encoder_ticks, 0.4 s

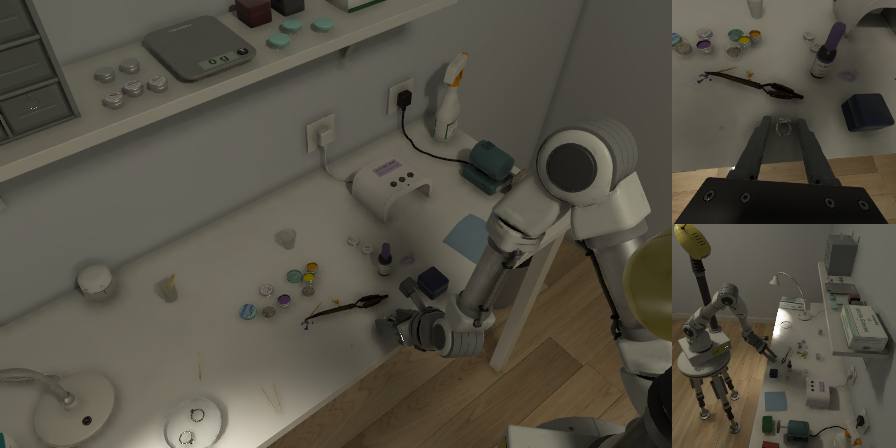R joints -33 42 25 138 31 -48 157, 323 352 18, 55 41 -72, 60 -80 0, 38. Torso joints 218. Camera -275 372 922, 68 10 -73, 14 -99 -1
1674,2531,2332,3622,2396,1499,3837,38,218

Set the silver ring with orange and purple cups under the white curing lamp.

1674,2548,2330,3618,2389,1487,3840,38,218
